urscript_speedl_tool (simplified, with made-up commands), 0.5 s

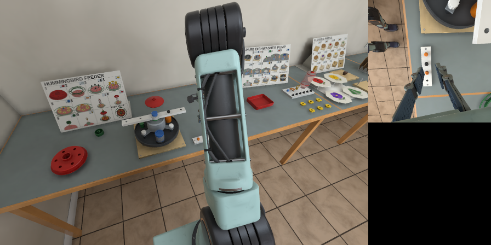R 100 585 587, -3 100 4, -53 -5 85, 33. Base. Camera 727, 0 71 70, 100 0 0

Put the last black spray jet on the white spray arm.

speedl(in_tool([-0.025, -0.023, 0.122, 0.09, 0.01, -0.05]), a=5)
rq_move(198)
set_base([0.000, 0.000, 0.000])
